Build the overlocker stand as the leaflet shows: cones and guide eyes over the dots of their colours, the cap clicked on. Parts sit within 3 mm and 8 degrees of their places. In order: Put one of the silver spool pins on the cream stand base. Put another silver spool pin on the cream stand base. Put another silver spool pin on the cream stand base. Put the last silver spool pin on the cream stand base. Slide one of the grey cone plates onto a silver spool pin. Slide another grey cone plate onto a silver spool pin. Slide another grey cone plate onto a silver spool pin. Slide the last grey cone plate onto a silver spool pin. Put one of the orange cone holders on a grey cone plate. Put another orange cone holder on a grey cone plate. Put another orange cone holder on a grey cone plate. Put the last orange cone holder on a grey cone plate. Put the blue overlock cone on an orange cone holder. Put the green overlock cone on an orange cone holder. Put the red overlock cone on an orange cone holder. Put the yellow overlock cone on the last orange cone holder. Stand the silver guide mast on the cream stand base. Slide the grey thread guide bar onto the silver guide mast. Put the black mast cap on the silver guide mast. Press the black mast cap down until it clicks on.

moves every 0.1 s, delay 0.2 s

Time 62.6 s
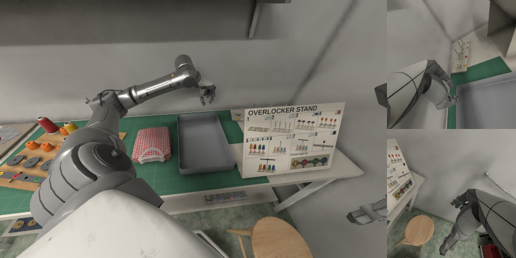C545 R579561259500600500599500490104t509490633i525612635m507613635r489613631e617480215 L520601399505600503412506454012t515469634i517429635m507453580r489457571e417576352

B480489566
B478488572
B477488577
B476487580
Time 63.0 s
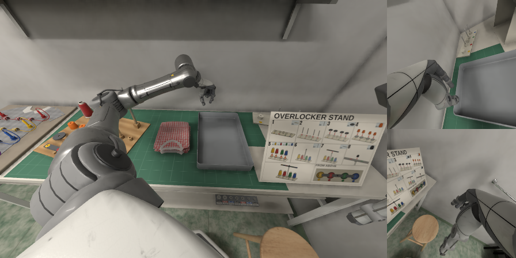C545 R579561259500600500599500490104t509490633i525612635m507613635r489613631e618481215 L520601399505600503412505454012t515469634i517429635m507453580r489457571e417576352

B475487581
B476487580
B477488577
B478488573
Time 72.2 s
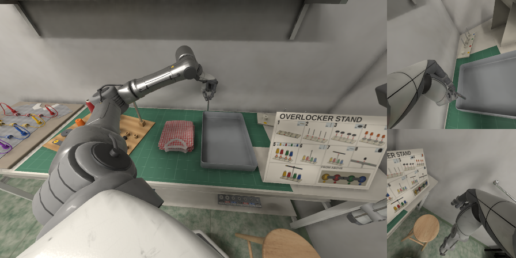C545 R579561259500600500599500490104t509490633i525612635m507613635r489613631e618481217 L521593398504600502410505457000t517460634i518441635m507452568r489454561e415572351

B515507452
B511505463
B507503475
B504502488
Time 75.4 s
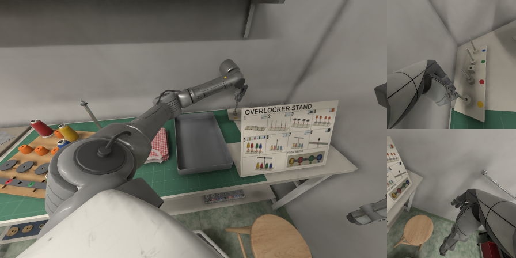C545 R579561259500600500599500490104t509490633i525612635m507613635r489613631e617481216 L570610421506600504419507442000t517460634i517440636m507451567r489453560e472582361

hold
hold
hold
hold
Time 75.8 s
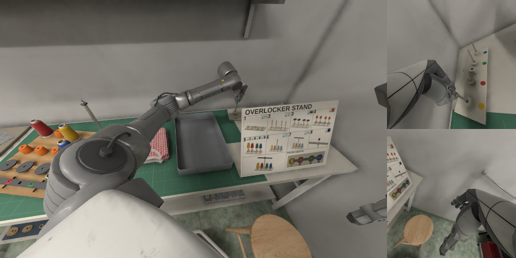C545 R579561259500600500599500490104t509490633i525612635m507613635r489613631e617480216 L570610420509599506419511443000t517460634i518440636m507451567r489453560e470584360

hold
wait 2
L501499499499500500500
L501501499499500501500
L501502499
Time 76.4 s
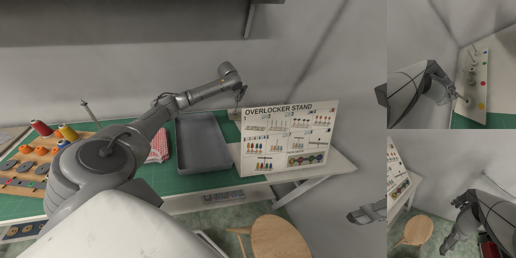C545 R579561259500600500599500490104t509490633i525612635m507613635r489613631e617480216 L570610420509599506419511443000t517460634i518440636m507451567r489453560e470583360

L500504499
L499504499
L499505499
L500505498
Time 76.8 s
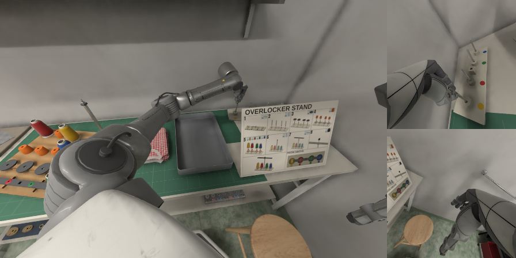C545 R579561259500600500599500490104t509490633i525612635m507613635r489613631e617480216 L570612421508600505419510442000t517460634i518440636m507451567r489453560e471584360

L500505498
L500504499
L499504499
L499505499t501494498
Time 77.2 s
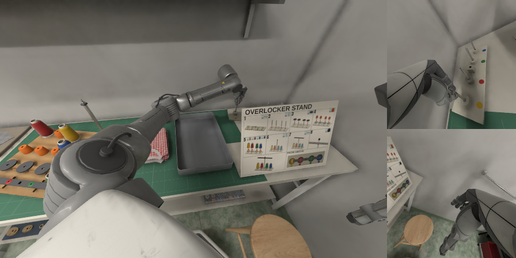C545 R579561259500600500599500490104t509490633i525612635m507613635r489613631e617480216 L570614420509599505419510443000t517460634i518440636m507451567r489453560e471585360

L499505499t500497499i500504499
L500503499t500501500i500499500
L500501498
Li500499500
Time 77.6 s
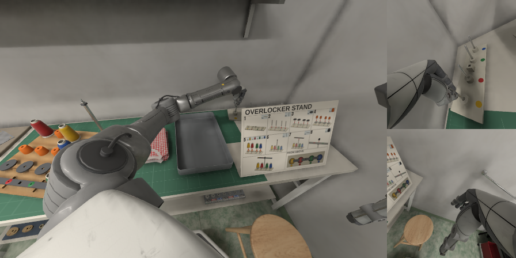C545 R579561259500600500599500490104t509490633i525612635m507613635r489613631e617480216 L570617421508600505419510442000t517461634i518440636m507451567r489453560e471586359

Lt500501500i500499500
Lt500502500i500498500
Lt499504500i499496500
Li499495500m500501502r500501502
Lm500503504r500502505
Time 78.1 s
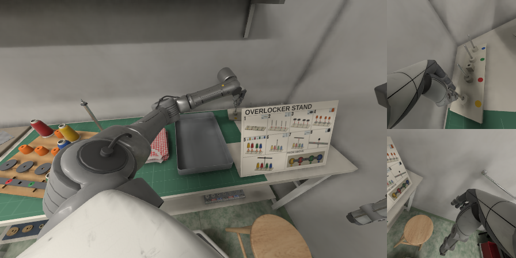C545 R579561259500600500599500490104t509490633i525612635m507613635r489613631e617481216 L570617420509600505419510442002t516463634i518438636m507451567r489453560e471587359

L500497499t500500501m500503506r500501505
L500489499t500499500m500501507r500501506
L499480498r500501506
L495473496i500501499
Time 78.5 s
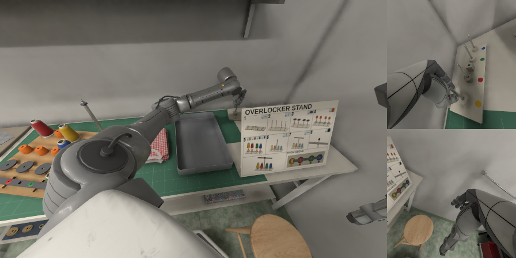C545 R579561259500600500599500490104t509490633i525612635m507613635r489613631e617481216 L570617420509600505419510443006t516465635i517433636m507454573r489455565e471586359

L489471492500502500500t500501500m499500502r500501504
L477472485500507500500m499500502
L466476478499513500500m500500502e462489505
L458480473499517500500m500500503
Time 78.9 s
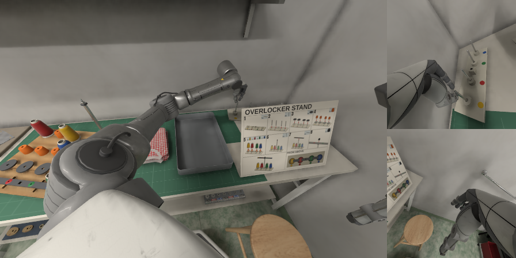C545 R579561259500600500599500490104t509490633i525612635m507613635r489613631e617480216 L567606418509599505418510444005t516465634i517434635m507453577r489456571e465582361

L455482471499519500500
L454485471499520501500
L456486471499519501500
L460489473499517500500m500499500
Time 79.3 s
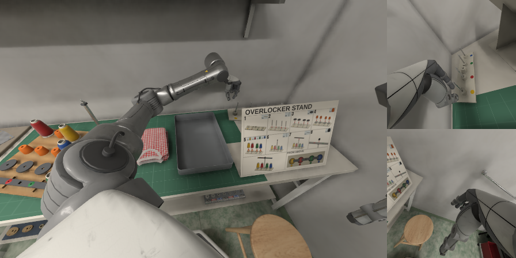C545 R579560259500600500599500490104t509490633i525612635m507613635r489613631e618481216 L551598408510599504407511465005t516465634i517434635m507454580r489456571e445578361

L465493476499515500500
L474501483499510501500
L484507489
L494506494
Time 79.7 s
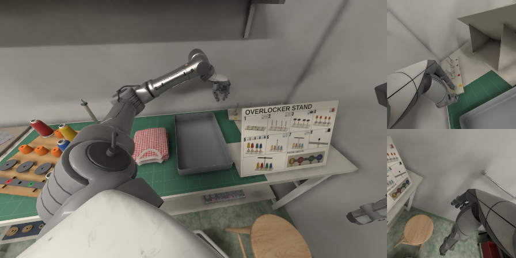C545 R579560259500600500599500490104t509490633i525612635m507613635r489613631e618481216 L535595398510599502401510487006t516465634i517434635m507453580r489456571e430575358

L499502497499500500500
hold
hold
hold
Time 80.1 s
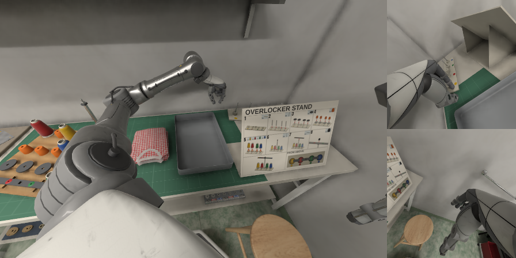C545 R579561259500600500599500490104t509490633i525612635m507613635r489613631e618481216 L532597396510600501401510489006t516465634i517434635m507453580r489456572e428576357

B499499506
B496498516
B493497527
L498498498 B491496537
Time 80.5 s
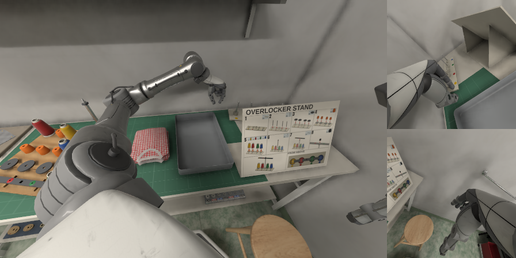C545 R579561259500600500599500490104t509490633i525612635m507613635r489613631e617481215 L532597396510600500401510489006t516465634i517434635m507453580r489456572e427576357

B488495547
B486494556
B484493564
B483492571
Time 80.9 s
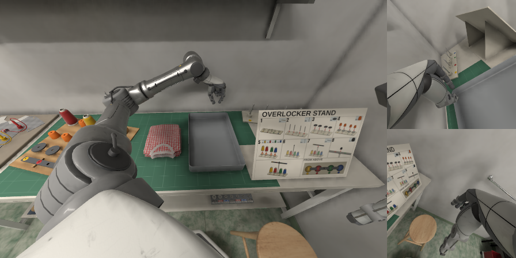C545 R579560259500600500599500490104t509490633i525612635m507613635r489613631e617480215 L532597396510600500401510489006t516465634i517434635m507453580r489456572e427576357

B482491576
B481490580
B480490583
B480490584
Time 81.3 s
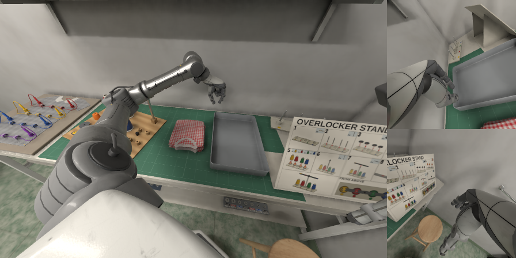C545 R579560259500600500599500490104t509490633i525612635m507613635r489613631e618481215 L532597396510600500401510489006t516465634i517434635m507453580r489456572e428576357

B481491583
B481491580
B481491577
B482491572
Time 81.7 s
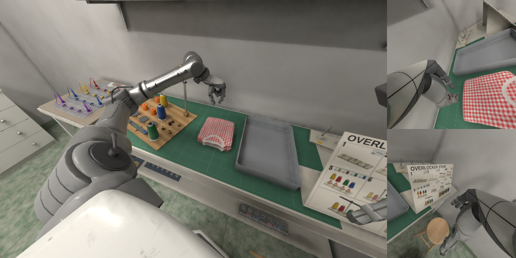C545 R579560259500600500599500490104t509490633i525612635m507613635r489613631e618481216 L532597396510599500401510489006t516465634i517434635m507453580r489456572e428576357

B484492566
B487494558
B489495549
B490496540
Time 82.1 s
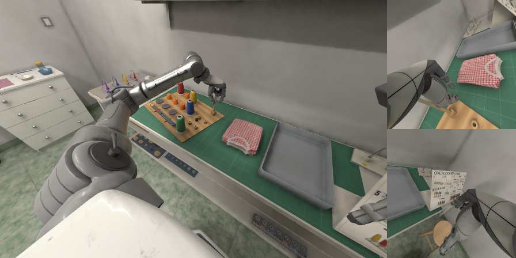C545 R579560259500600500599500490104t509490633i525612635m507613635r489613631e618481216 L532597396510599500401510489006t516465634i517434635m507453580r489456572e428576357

B492497530
B495498519
hold
hold
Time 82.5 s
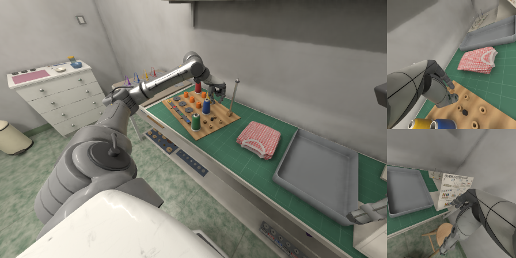C545 R579560259500600500599500490104t509490633i525612635m507613635r489613631e618481216 L532597396510599500401510489006t516465634i517434635m507453580r489456572e428576357

hold
hold
hold
hold
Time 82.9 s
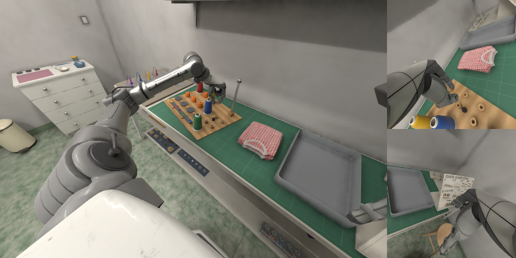C545 R579561259500600500599500490104t509490633i525612635m507613635r489613631e618481216 L532597396510600500401510489006t516465634i517434635m507453580r489456572e428576357

hold
hold
Li499499500
Lt499505501i499493502m500500504
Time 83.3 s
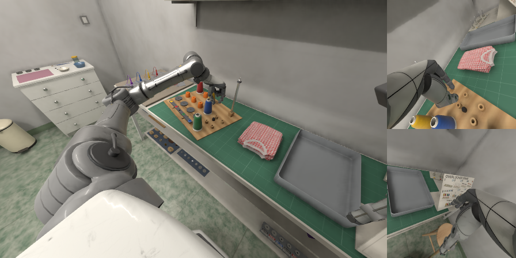C545 R579560259500600500599500490104t509490633i525612635m507613635r489613631e618481216 L532597396510600500401510489006t516465634i517434635m507453580r489456572e428576357

Lt497518502i499478503m499499520
Lt495532501i506466502m498477544
Lt494535499i506467499m497443549
Lt496528497i506475496m501444532
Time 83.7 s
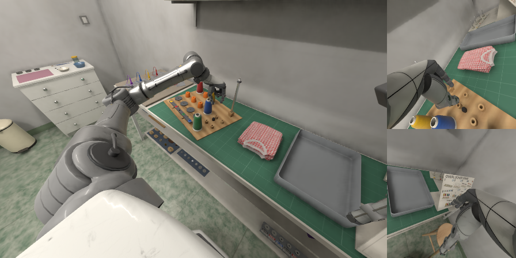C545 R579560259500600500599500490104t509490633i525612635m507613635r489613631e618481216 L532597396510600500401510489034t513482636i517412639m506450603r489456572e428576357

Li505487497m502458510
Lm502482500
hold
L499498499t500498500i501501500m500502499
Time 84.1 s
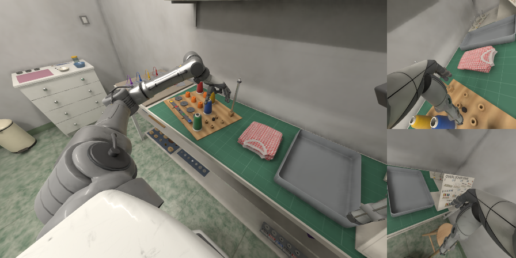C545 R579560259500600500599500490104t509490633i525612635m507613635r489613631e618481216 L532597396510600500401510489104t509509633i525388635m506390636r489456572e428576357

L497495501t501495501i500505501m500508500
L493493504t501492500i500508500m500511500
L485499509500503501500t502490500i500510500m500511500
L478509514500506503500t502490500i500510500m500510500
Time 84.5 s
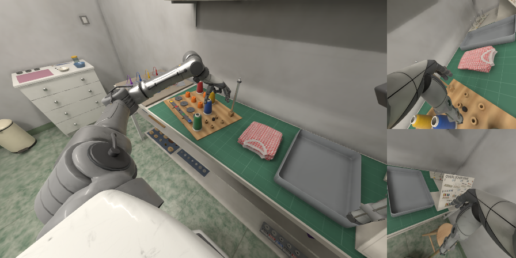C545 R579560259500600500599500490104t509490633i525612635m507613635r489613631e618481216 L531596397510600500401510489094t510504634i526393636m506396635r489456572e427575357

L471520520500508504500t501496500i500505500m500505500
L468526523500509505500t501495500i500505500m500504500
L467531523501509505500t501496500i500504500
L470534521501509505500t500498500i500501500
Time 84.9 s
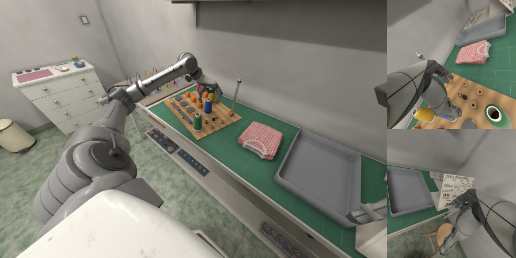C545 R579560259500600500599500490104t509490633i525612635m507613635r489613631e618481216 L519603405505600499400505500076t511496634i526403635m506405635r489456572e425575356

L475538517501506504500t500493500i500503500m500504500r500500498
L482539512501503502500t500499500i500500499m501500500r501500500
L489534506501502501500t500495500i500503500m500502500r500500499
L495526502t500502500i500501500m500498500r500500501
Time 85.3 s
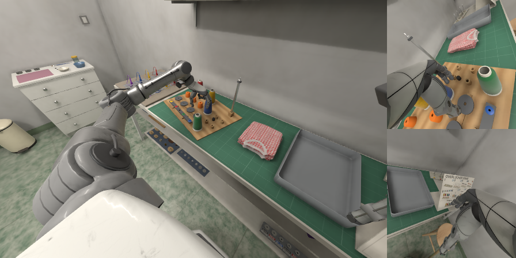C545 R579560259500600500599500490104t509490633i525612635m507613635r489613631e618481215 L509619413501600500400501509067t512490634i526406635m506408635r489456570e425579355

L499514500
L500506498i500499500
hold
hold
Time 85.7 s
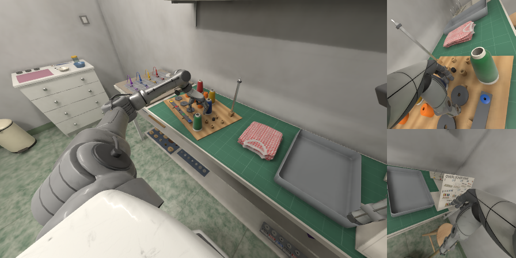C545 R579560259500600500599500490104t509490633i525612635m507613635r489613631e618481215 L507627414500600500400500510068t512491634i525407635m507407635r489456571e425583354

hold
L500506499
L500514499500499500500t500498500i500502500m500502500
L500518499t501495500i500505500m500505500
L500516499i500505500
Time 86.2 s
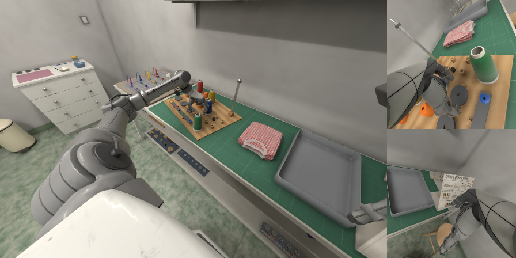C545 R579560259500600500599500490104t509490633i525612635m507613635r489613631e618481216 L507629414500600500400500510069t512491634i526406635m507407635r489456571e425584354

L500510498t501495500i500505500m500505500
Lt501496500i500505500m500505500
Lt501496500i500505500m500505500
Lt501496500i500505500m500505500
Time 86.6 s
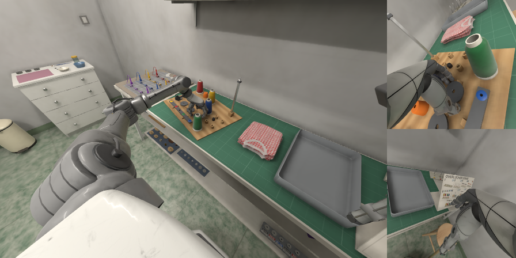C545 R579560259500600500599500490104t509490633i525612635m507613635r489613631e618481215 L507635414500600500400500509058t513486634i525412635m506412635r489456571e425586353

Lt500501500i500500501m500505500
Lt500501500i500501500m501500500
Lt500494500i500503500m500501500r500500499
Lt501487499i499506499m500503499r500500497
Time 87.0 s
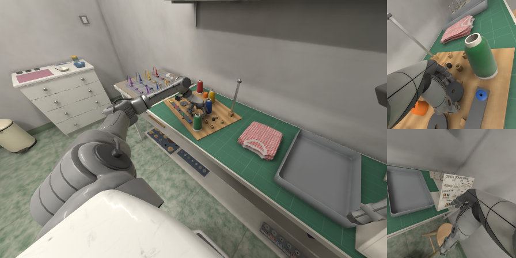C545 R579560259500600500599500490104t509490633i525612635m507613635r489613631e618481216 L507635414500600500400500509054t513486634i526415636m507417635r489456571e425586353

Lt501484498i499507499m500506498
Lt501486498m500507498r500500497
Lt501485498i499509499m500508498r500500497
Lt501485498r500500497
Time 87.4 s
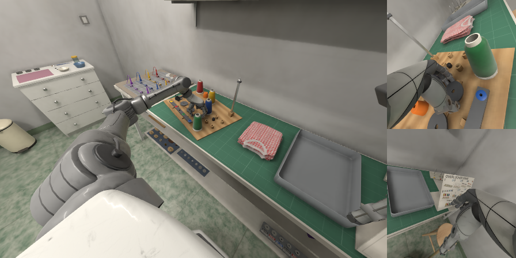C545 R579560259500600500599500490104t509490633i525612635m507613635r489613631e618481216 L507635414500600500400500509050t513483634i526416636m507417635r489456568e425586353

L500497499t501485498r500500497
L500491499t501485498r500499497
L500483498t501485498i499508499r500499497
L497472496t501485498r500499497
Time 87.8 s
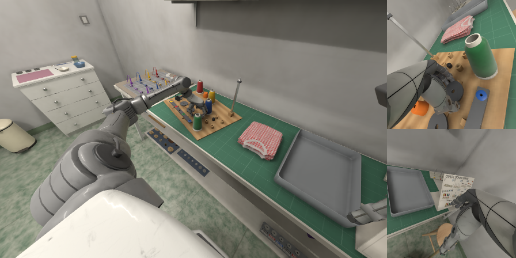C545 R579560259500600500599500490104t509490633i525612635m507613635r489613631e618481215 L507634414500600500400500509050t513483634i526417636m507417635r489456564e425586353

L494463494t501485498
L488455491500498500500t501485498r500499498
L483454488499495500500t501485498e478474497
L478455485499492500500t500485498r500498499
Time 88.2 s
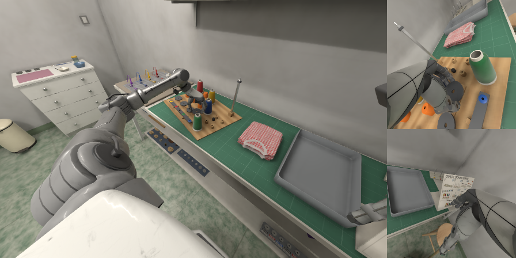C545 R579561259500600500599500490104t509490633i525612635m507613635r489613631e618481215 L504620412500600500400500508050t513483634i526417636m507417635r489455561e421579353

L474457483500490500500t500485498
L472459481500489500500t500485498
L471461479499489500500t500485498
L470464479499489500500t500485498m500507499
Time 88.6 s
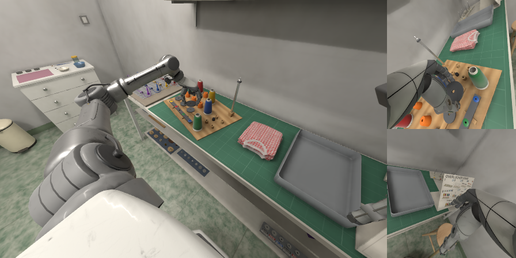C545 R579560259500600500599500490104t509490633i525612635m507613635r489613631e618481215 L494602405500600501400500494050t513483634i526417636m507417635r489453560e406567348

L470466480499489500500t500485498
L474474482500491500500t500485498
L479483485500493500500t500485498
L485495489t500485498
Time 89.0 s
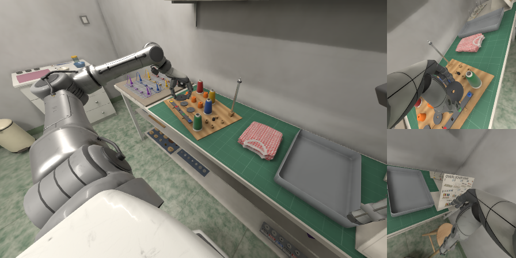C545 R579560259500600500599500490104t509490633i525612635m507613635r489613631e618481216 L483589398500600501402500479050t513483634i526417636m507417635r489453560e393551337

L491503493t500485498
L496505496t500485498
Lt500485498
Lt500485498
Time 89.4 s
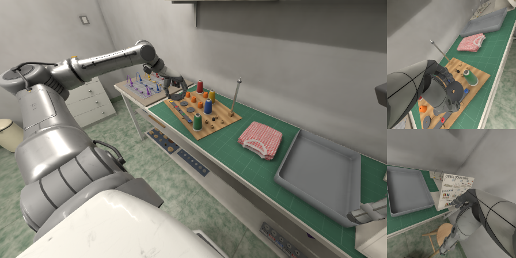C545 R579560259500600500599500490104t509490633i525612635m507613635r489613631e618481216 L478589395500600500403500476050t513483634i526417636m507417635r489453560e389546333

Lt500485498
Lt500485498
Lt500485498 B501501497
Lt500485498 B502501490
Lt500485498 B503502482
Lt500485498 B504503475
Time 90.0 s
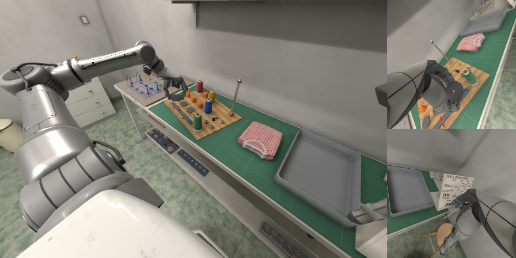C545 R579560259500600500599500490104t509490633i525612635m507613635r489613631e618481215 L478589395500600500403500476050t513483634i526417636m507417635r489453560e390546334

Lt500485498 B506505469
Lt500485498 B507505462
Lt500485498 B508506455
Lt500485498 B509506448
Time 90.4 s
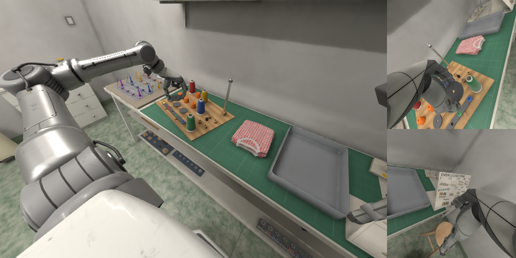C545 R579561259500600500599500490104t509490633i525612635m507613635r489613631e618481215 L478589395500600500403500476050t513483634i526417636m507417635r489453560e391546335

Lt499485498 B511507443
Lt499485498 B512508437
Lt499485498 B513509433
Lt499485498 B513509428
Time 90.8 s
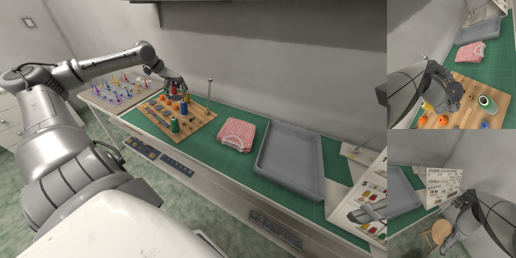C545 R579560259500600500599500490104t509490633i525612635m507613635r489613631e618481214 L478589395500600500403500476050t513483634i526417636m507417635r489453560e392546336

Lt499485498 B514509424
Lt499485498 B515510420
Lt499485498 B516510417
Lt499485497 B516510415
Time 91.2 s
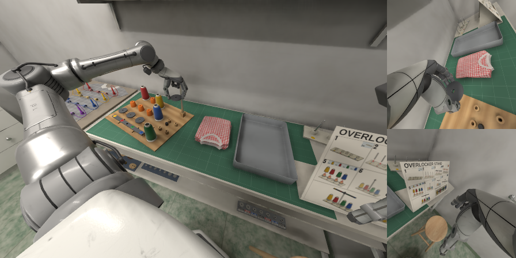C545 R579560259500600500599500490104t509490633i525612635m507613635r489613631e619481213 L478589395500600500403500476050t513483634i526417636m507417635r489453560e393546337

Lt499485497 B516511414
Lt499485498 B516511413
Lt499485498 B517511412
Lt499485498 B517510412
